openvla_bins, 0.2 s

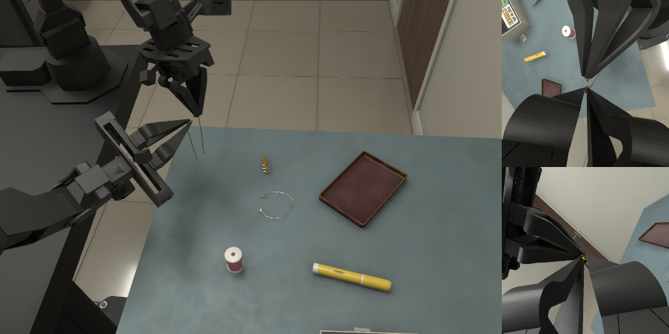R -102 -61 614, 73 -57 37, 62 79 -1, 4. L -82 -91 620, 31 74 60, -62 -32 71, 4. Camera 633, -7 -64 -77

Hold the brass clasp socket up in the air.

128 128 128 128 128 128 0 128 128 128 128 128 128 1
